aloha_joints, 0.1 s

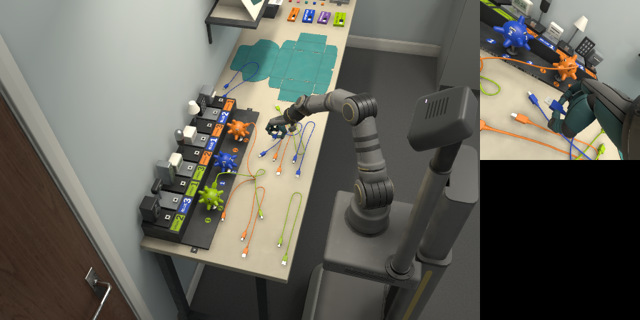R joints 63 35 18 99 41 27 -66, 454 -304 79, 4 16 -99, 96 -27 0, 6, tips 15 26 90, 15 50 92, 6 38 53. Torso joints 576. Base. Camera 135 947 1491, 23 -60 -77, -96 -28 -7
[1.105, 0.605, 0.315, 1.728, 0.712, 0.464, -1.145, 0.07, 0.015, 0.026, 0.090, 0.015, 0.050, 0.092, 0.006, 0.038, 0.053, 0.576, 0.000, 0.000, 0.000]

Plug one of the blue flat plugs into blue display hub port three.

[1.082, 0.576, 0.303, 1.718, 0.692, 0.499, -1.111, 0.00, 0.015, 0.030, 0.088, 0.016, 0.044, 0.089, 0.006, 0.038, 0.053, 0.576, 0.000, 0.000, 0.000]
